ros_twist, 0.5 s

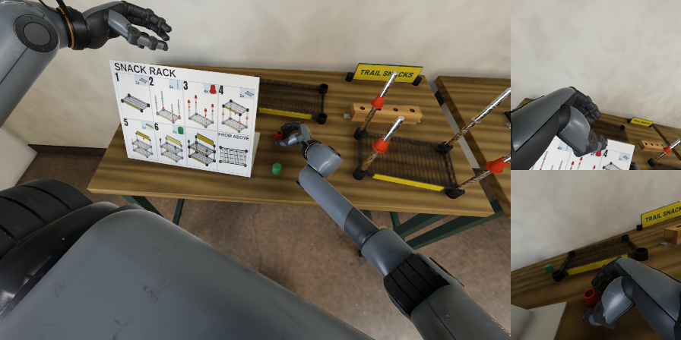R 617 200 25, 0 81 -58, 100 1 1, 46, tips 17 15 124, 26 78 125, 6 78 124, -13 41 67. L 451 440 379, 49 -71 -50, -83 -56 -1, 34, tips 16 -22 124, 26 -72 125, 6 -72 125, -13 -40 66. Base. Camera 111 34 642, 47 25 -85, 47 -88 0

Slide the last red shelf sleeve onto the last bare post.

right_twist: {linear: {x: 0.001, y: 0.008, z: -0.004}, angular: {x: 0.00, y: 0.00, z: 0.00}}
right_gripper: {position: 0.040}
right_thumb: {thumb_x: 0.000, thumb_y: 0.010, thumb_z: 0.000}
right_index: {index_x: 0.001, index_y: -0.008, index_z: 0.000}
right_middle: {middle_x: 0.000, middle_y: -0.005, middle_z: 0.002}
right_ring: {ring_x: 0.000, ring_y: 0.000, ring_z: 0.000}
left_twist: {linear: {x: 0.000, y: 0.000, z: 0.001}, angular: {x: 0.00, y: 0.00, z: 0.00}}
left_gripper: {position: 0.034}
left_thumb: {thumb_x: 0.000, thumb_y: 0.000, thumb_z: 0.000}
left_index: {index_x: 0.000, index_y: 0.000, index_z: 0.000}
left_middle: {middle_x: 0.000, middle_y: 0.000, middle_z: 0.000}
left_ring: {ring_x: 0.000, ring_y: 0.000, ring_z: 0.000}
cmd_vel: {linear: {x: 0.000, y: 0.000}, angular: {z: 0.000}}
